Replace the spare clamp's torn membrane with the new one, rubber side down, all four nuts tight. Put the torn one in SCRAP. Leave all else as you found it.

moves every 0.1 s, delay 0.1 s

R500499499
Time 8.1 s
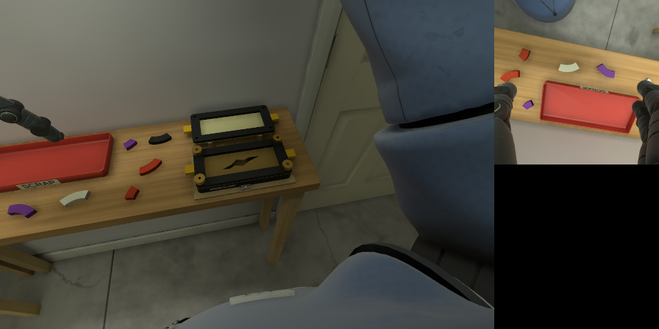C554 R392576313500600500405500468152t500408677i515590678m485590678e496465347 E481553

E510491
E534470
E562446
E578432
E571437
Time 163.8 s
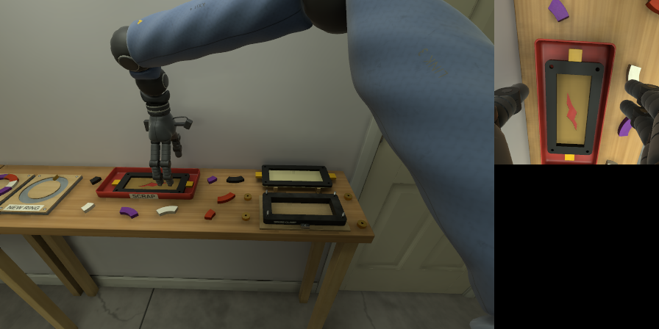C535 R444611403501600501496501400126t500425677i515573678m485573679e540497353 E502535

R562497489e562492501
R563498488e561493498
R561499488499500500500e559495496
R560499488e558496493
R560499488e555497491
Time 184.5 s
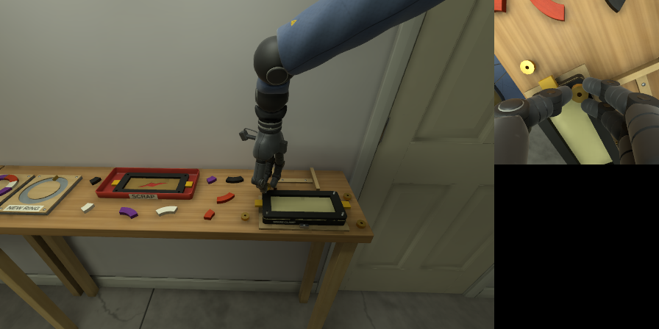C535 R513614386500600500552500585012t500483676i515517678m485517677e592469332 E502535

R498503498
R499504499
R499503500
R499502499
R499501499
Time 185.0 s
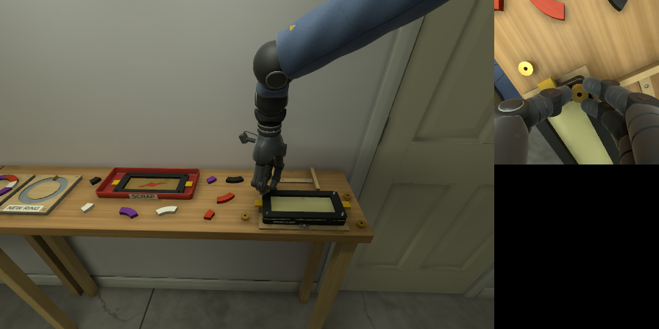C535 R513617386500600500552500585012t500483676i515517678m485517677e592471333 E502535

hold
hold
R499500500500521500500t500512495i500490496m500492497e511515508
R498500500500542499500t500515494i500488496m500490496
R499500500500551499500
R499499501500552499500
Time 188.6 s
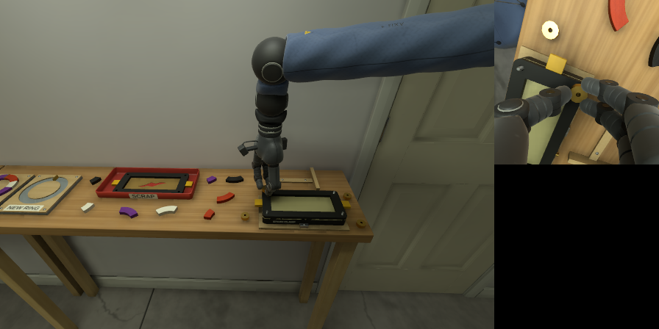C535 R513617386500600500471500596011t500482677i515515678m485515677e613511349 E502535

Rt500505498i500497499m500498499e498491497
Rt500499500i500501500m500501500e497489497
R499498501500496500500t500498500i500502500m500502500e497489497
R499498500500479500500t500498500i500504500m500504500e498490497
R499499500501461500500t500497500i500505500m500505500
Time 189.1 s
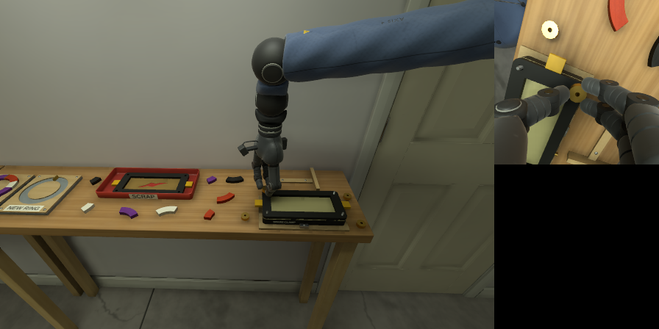C535 R513617386500600499466501594015t500479677i515516678m485516677e611505347 E502535

R499499499501452500500t500495499i500507500m500506500e498490496
R499499499500451500500t500495499m500505501
R499498499500451501500t500497499m500504501e498490496
R499498499500452501500
R499498499500451500500t500501500i500501500
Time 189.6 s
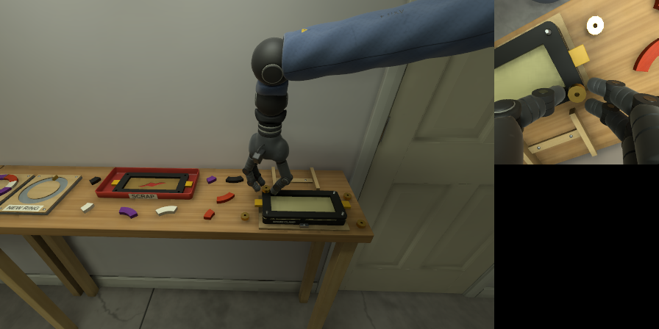C535 R513617386500600500406500534028t500473676i515524678m485523678e610499344 E502535

R499499500500451500500e495490497
R498498500500451500500
R498498499501451500500e495489496
R499499499501451500500
R500499499500452500500
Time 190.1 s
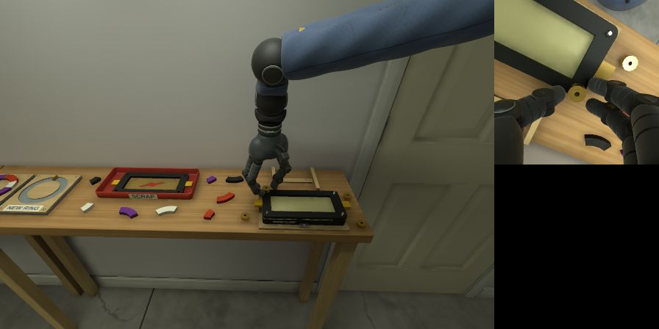C535 R513617387500600501421501439028t500474676i515524678m485524678e607493342 E502535

R499499499500454500500
R498499499500455501500
R499499499500454501500
R499498499500452500500
R498498498500451500500e493490497
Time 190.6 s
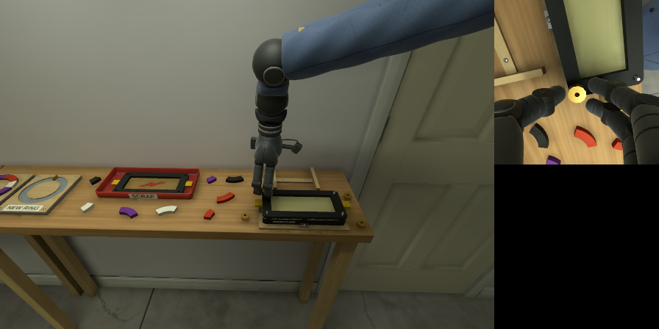C535 R513617387500600500496500400028t500474676i515524678m485524678e605489341 E502535

R498499498500451500500
R499499499501451501500e494488495
R500499499501451501500
R499498499500451500500
R499498499500452500500e491489496
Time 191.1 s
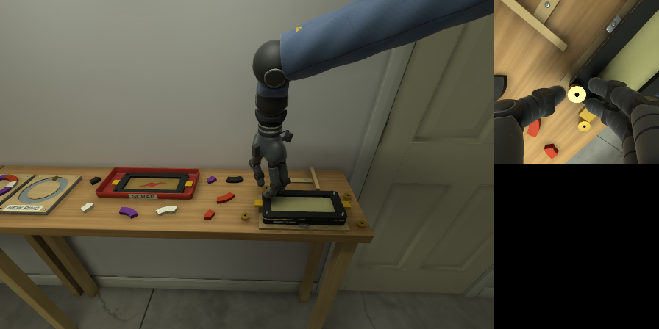C535 R513617386500600500570500429028t500474676i515524678m485524678e601483338 E502535

R498499499500451500500
R499499498500451501500
R499499498500451501500e491488494
R499498499500451501500
R499498499501450500500
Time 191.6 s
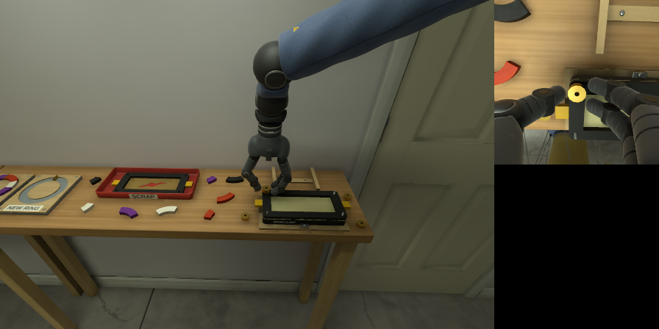C535 R513617386500600500599500512028t500474676i515524678m485524678e595475335 E502535

R499499499501449500500e489488495
R500499499500449500500
R499498499500454500500
R499498499500472501500e494494496
hold
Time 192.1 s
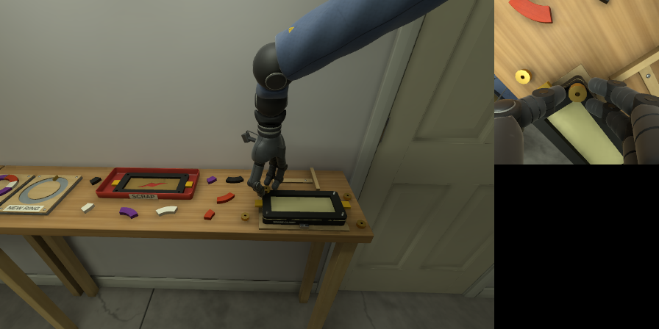C535 R513617386500600500554500584028t500474676i515524678m485524678e590469332 E502535

R499499499
hold
Rt500504500i500496500m500496500
R499500499e504507505
Rt500504500i500496500m500495500e506510507
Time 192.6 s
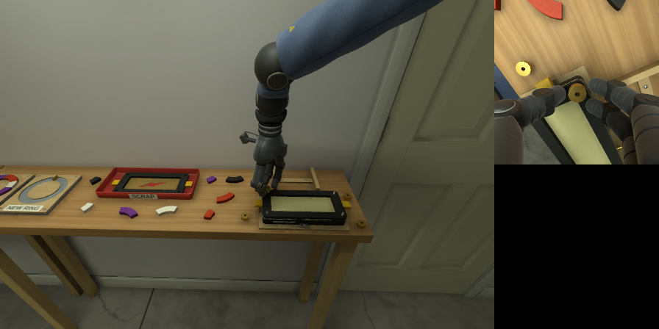C535 R513617386500600500552500585025t500476676i515523678m485522678e590469332 E502535

Rt500504500i500496500m500495500
Rt500504500i500496500m500495500
R499499499t500499500i500496500m500495500
Rt500499500i500496500m500495500
Ri500496500m500500501
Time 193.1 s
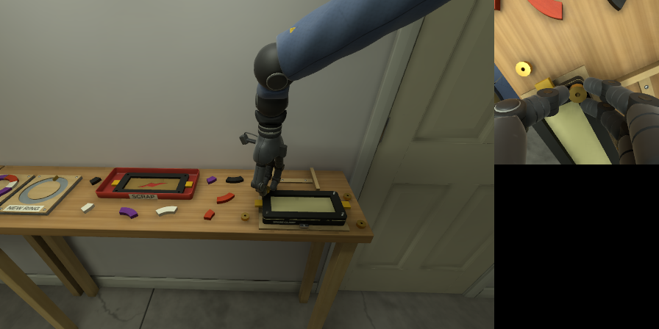C535 R513618386500600500552500585016t500478677i515517678m485516678e592471333 E502535

Ri500496500m500501500
Rt500503499i500499499m500497499
R499499499500505499500t500509497i500495498m500492497e506509505
R499499499500522499500e522529515
R499499500500539500500t500510496i500493497m500492497
R499499500500548500500t500511496i500491497m500491497
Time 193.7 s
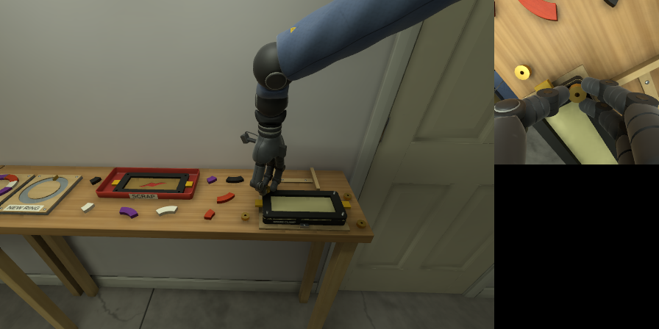C535 R513618386500600500569500572012t500480676i515515678m485514678e599478337 E502535

R499498499500549499500t500513495m500491497
R498498499500549499500t500515494i500491497m500490496
R499498500500549499500
R499498500500549499500t500515494i500490496m500489495
R500498500500549499500e508514506
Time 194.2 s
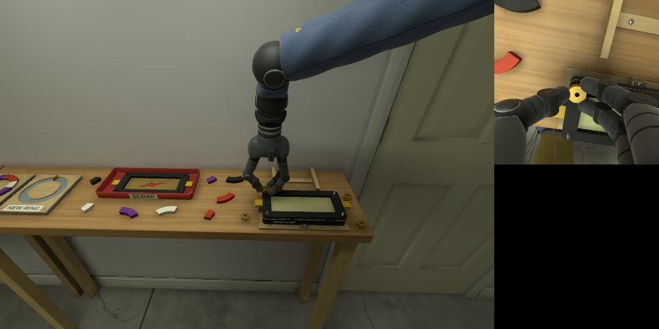C535 R513618386500600500599500490011t500480676i515514677m485513678e603487340 E502535

R500499500500549500500
R500498500500549499500
R500498500500549499500e505512505
R500498499500548499500
R500498499500546499500e502504501
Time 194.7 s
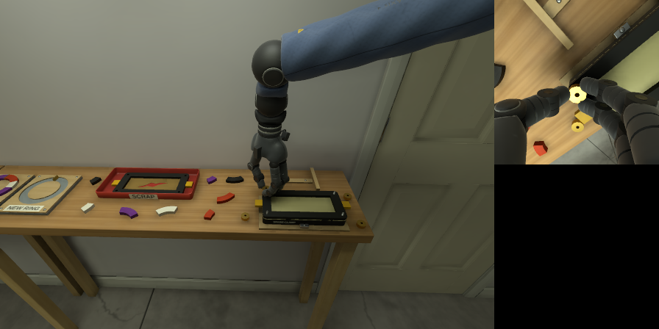C535 R513618386500600500553500415011t500480676i515514677m485513678e607494343 E502535

R500498499500546499500
R500498499501547499500e504508503
R500498499500548500500
R500498499500548500500e505512504
R500498499500549499500
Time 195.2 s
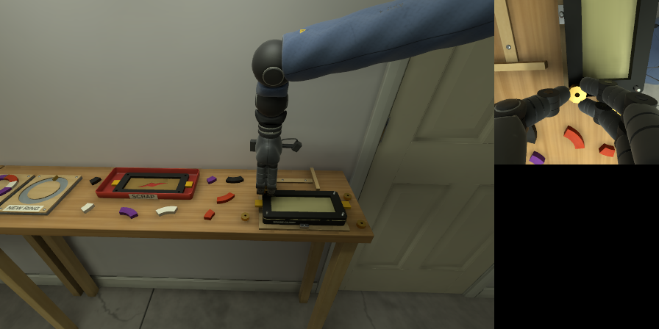C535 R513618386500600500469500405011t500480676i515514677m485513678e609498344 E502535

R500498499500549499500e503511504
R500498499500549499500
R500498499500549499500
R499498499500549500500e504512504
R499498499500549500500
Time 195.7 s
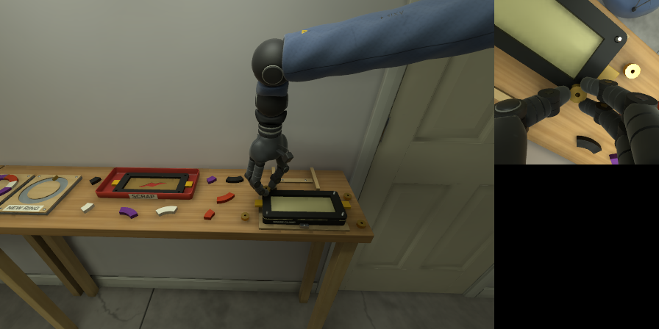C535 R513618386500600500403500475011t500481676i515514678m485514678e611503346 E502535

R499498499500549500500
R499498499500549499500e503511503
R499498499500549499500
R498498499500549499500e502509503
R499498499500548500500
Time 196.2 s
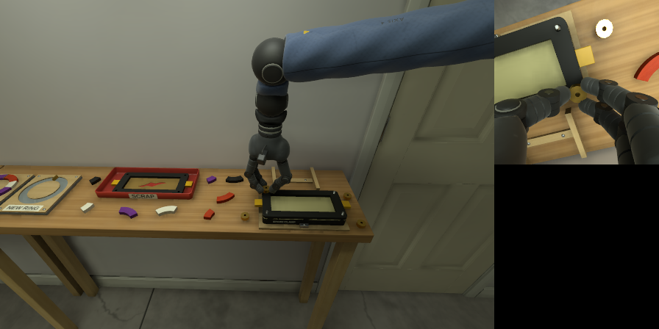C535 R513617386500600500415500553011t500481676i515514678m485514678e613509348 E502535

R499498499500546500500e501503501
R499498500500544500500e499499500
R498498500500530499500
R499498500500513500500
hold
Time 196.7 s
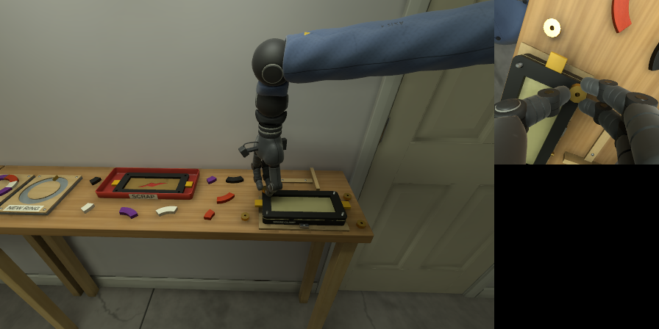C535 R513618386500600500470500595011t500480676i515514677m485513678e613510348 E502535

hold
R499497500t500512496m500491497e499494498
Rt500505499i500496499m500496499e496489497
Rt500499500i500501500m500501500e496489497
R499497499500496500500t500499500i500502500m500502500e497488496
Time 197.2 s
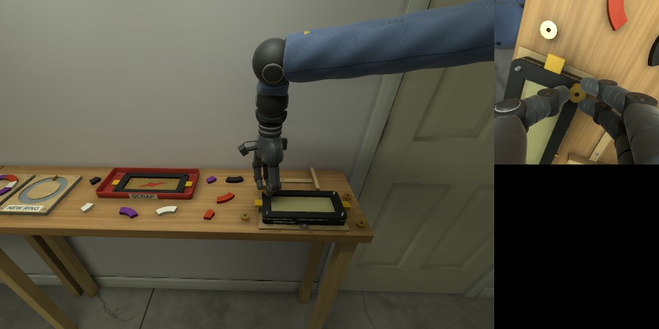C535 R513618386500600500471500596013t500479677i515514678m485514678e612506347 E502535

R499497499501479500500t500498499i500503499m500503499e497489496
R499498499501461500500t500497499i500504499m500504499
R499498499500452500500t500494499i500509500m500509500e497491497
R499498499500451500500t500494500i500508501
R499499499500451500500t500498501i500505501m500506501e496490497
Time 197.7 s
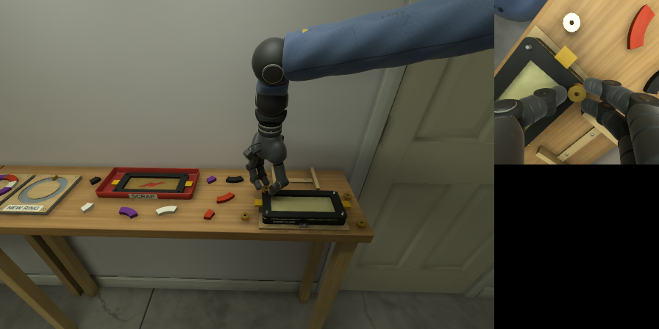C535 R513617386500600500424500565024t500474676i515521677m485520677e610500345 E502535

R499499499500451500500t500501501
R499498500500451500500e496490497
R499499499500451501500
R499499499500452500500e496489496
R499499499500453500500
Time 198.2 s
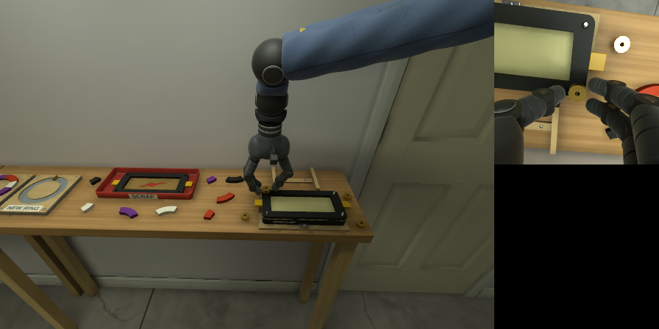C535 R513617386500600500404500472028t500474677i515524678m485524678e607494343 E502535

R498498499500454500500e498498500
R499499499500454501500
R499499499500453501500
R499499499501452500500e494489496
R499498499501451500500
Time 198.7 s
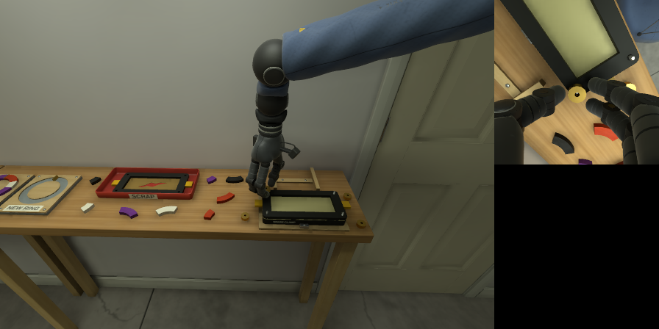C535 R513617386500600500460500408028t500474677i515524678m485524678e605490341 E502535

R498498499500451500500e493488496
R499499499500452500500
R498498499500451501500e493488495
R499499498500451501500
R499498499500451500500
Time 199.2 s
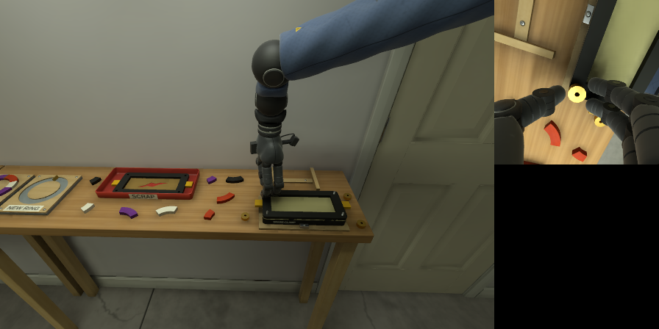C535 R513617387500600500548500412028t500474677i515524678m485524678e601483339 E502535

R499499499500451500500e491488495
R499499499500452501500
R499498498501452501500e492488494
R499499498501450501500
R499498499500449500500
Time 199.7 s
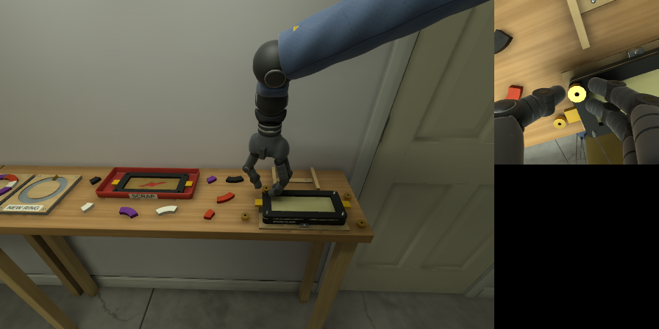C535 R513617386500600500597500475028t500474677i515524678m485524678e596476335 E502535

R499499499500449500500e487487495
R499499499500449501500
R499498499500449501500
R499498499500449500500e486488494
R500498499501455500500
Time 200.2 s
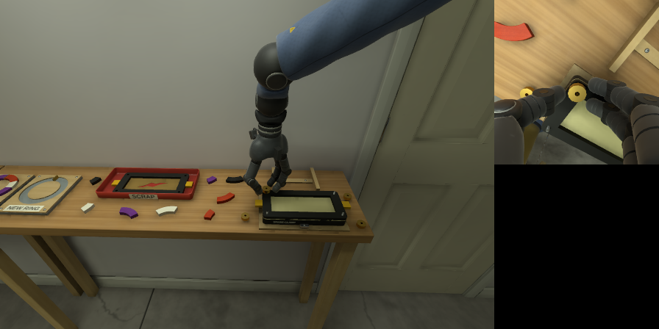C535 R513617386500600500577500564028t500474677i515524678m485524678e589469332 E502535

R499498499500474500500
R499499499
hold
hold
R499499499t500505500i500495500m500495500
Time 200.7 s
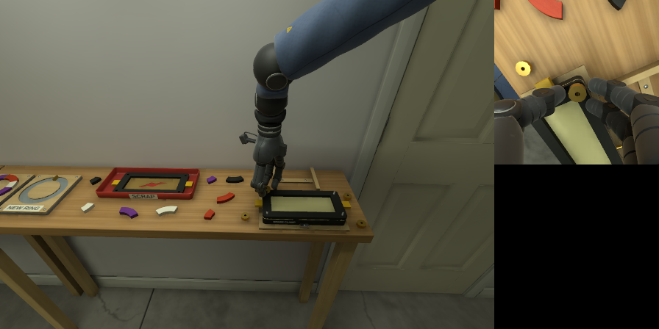C535 R513617386501600500552500585028t500474677i515524678m485524678e587467331 E502535

R499500499501500501500e509508504
Rt500505500i500495500m500495500e510509505
Rt500505500i500495500m500495500
Rt500501500i500495500m500495500
Ri500495500m500495500
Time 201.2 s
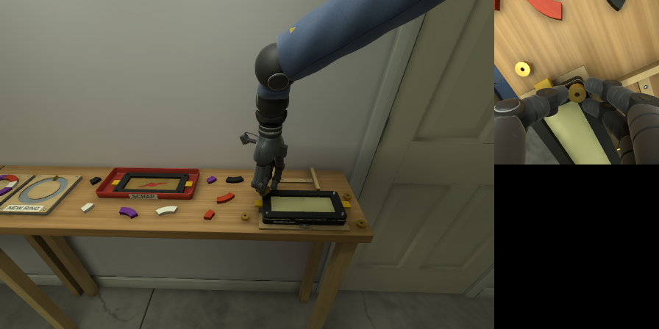C535 R513618386499600500552500585017t500479677i515518678m485518678e590469332 E502535

Ri500495500m500495500
Rt500502499i500499499m500499499
Rt500508497i500496498m500496498
R499499499500504500500t500514495i500492497m500492497
R499499499500521500500t500518493i500489495m500489495
R499498499500540499500t500516494i500489496
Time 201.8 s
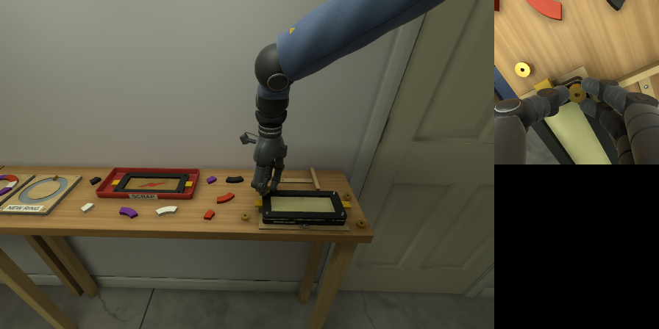C535 R513618386499600500557500582012t500480676i515515678m485515678e591470332 E502535

R499498500499549499500m500489496e512515508
R500498500500551500500m500489496
R500498500500552500500
R500498500500552499500e510515508
R500498499500551499500
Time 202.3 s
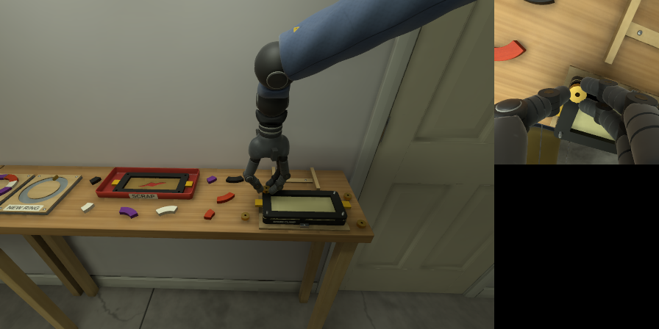C535 R513617387499600500600501505011t500480676i515514678m485514678e598478336 E502535

R500498499500549499500
R500498499499549500500e509514507
R500498499499549500500
R500498499500549499500
R500498499500549499500e507515506
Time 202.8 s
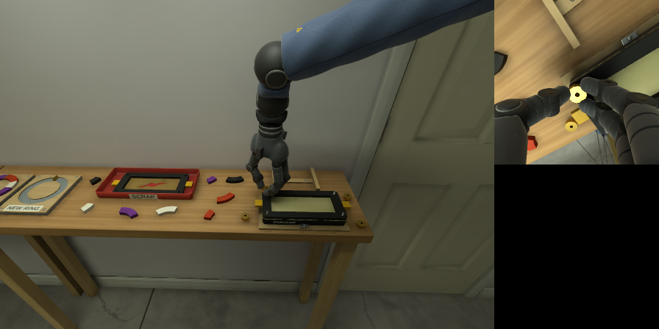C535 R513618387499600500565501424011t500480677i515514678m485514678e603485339 E502535

R500498499500549499500
R500498499499549499500
R500498499499549499500e506513506
R500498498500549499500
R500498498500549499500e506513505
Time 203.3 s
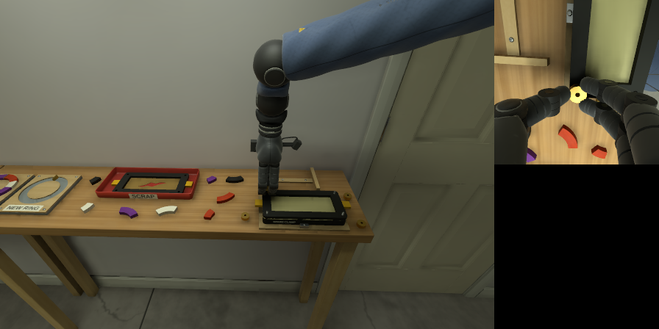C535 R513618387500600500479500402011t500481676i515514678m485514678e606492342 E502535

R499498498500548500500
R499498498500548500500e506513505
R499498498499549500500
R499498499499549500500e505512504
R499498499500549499500
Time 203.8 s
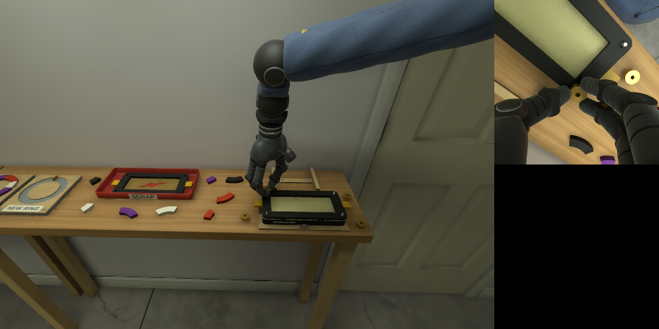C535 R513618386499600500407499464011t500481676i515514678m485514678e610498344 E502535

R499498499500549499500
R498498499500549500500e505513504
R499498499500549500500
R498498499500549500500e503511504
R498498500500549500500
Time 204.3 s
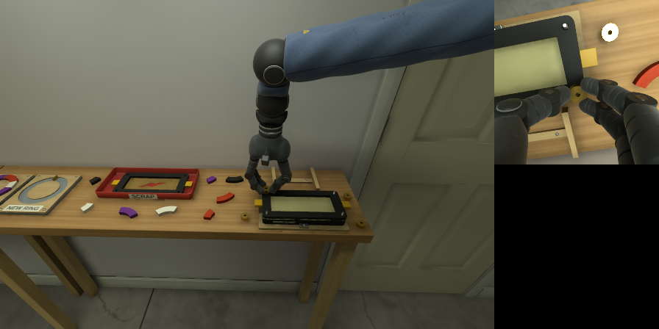C535 R513618386500600500410499544011t500481676i515514678m485515678e612504346 E502535

R498498500500549500500
R499498500500549500500e503511503
R499498500500539500500
R499498500500520500500
R499498500500506500500
